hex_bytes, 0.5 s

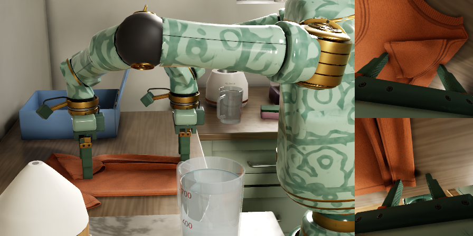R 14 442 1098, 0 100 3, -6 -3 100, 52. L -208 443 1052, 0 100 -1, -23 1 97, 110. Base. Camera 460, 0 31 95, 100 0 0

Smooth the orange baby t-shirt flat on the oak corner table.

7FC8A68057F3800800861800800800800800800009800800800
